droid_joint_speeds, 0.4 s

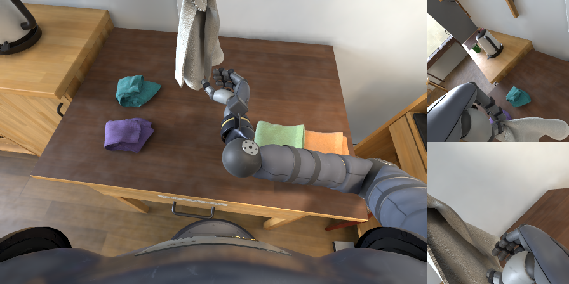R joints 36 26 -75 130 -37 -87 155, 482 3 978, 72 67 -17, 68 -73 0, 22, tips 15 28 124, 21 65 125, 4 66 126, -12 66 122, -28 68 110. L joints 137 -2 -121 74 115 -104 126, 528 36 1163, 0 0 -100, -34 -94 0, 1, tips 8 -38 124, 20 -51 125, 5 -59 125, -12 -49 121, -28 -51 110. Torso joints 655. Base. Head 0 62. Camera 115 0 1347, 47 0 -88, 0 -100 0

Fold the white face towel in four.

[-0.13, -0.25, 0.10, -0.15, -0.24, -0.19, -0.09, 0.77, 0.000, 0.000, 0.000, 0.000, 0.000, 0.000, 0.000, 0.000, 0.000, 0.000, 0.000, 0.000, 0.000, 0.000, 0.000, 0.00, 0.00, 0.00, -0.01, 0.00, -0.01, -0.01, 1.00, 0.000, 0.000, 0.000, 0.000, 0.000, 0.000, 0.000, 0.000, 0.000, 0.000, 0.000, 0.000, 0.000, 0.000, 0.000, -0.003, 0.000, 0.000, 0.000, 0.00, 0.00]
